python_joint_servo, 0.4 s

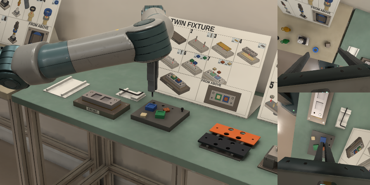R joints 34 111 -36 115 105 -82 -61, 353 -610 104, 0 0 -100, 96 -29 0, 9. L joints 114 11 -90 64 -70 104 -125, 672 37 284, 0 0 -100, 0 -100 0, 128. Torso joints 580. Camera -1098 -820 817, 88 16 -45, 17 -98 -1
right.servo_j([0.588, 1.938, -0.633, 2.011, 1.841, -1.431, -1.067])
right.gripper.move(0.009)
left.servo_j([1.997, 0.188, -1.578, 1.112, -1.222, 1.816, -2.176])
left.gripper.move(0.128)
torso.move(0.580)

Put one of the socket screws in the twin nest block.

right.servo_j([0.669, 1.890, -0.612, 2.180, 1.822, -1.491, -1.829])
right.gripper.move(0.000)
